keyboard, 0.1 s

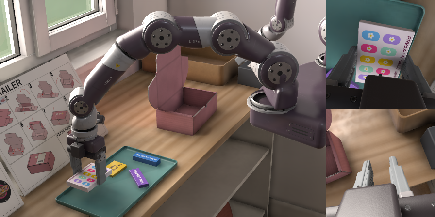R 275 705 1862, -50 74 44, 66 -1 75, 30. L -221 814 1270, 0 100 0, -85 0 52, 74. Base. Camera 877, -1 44 90, 100 2 0

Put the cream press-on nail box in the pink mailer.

L> d17 r4 w20 x4
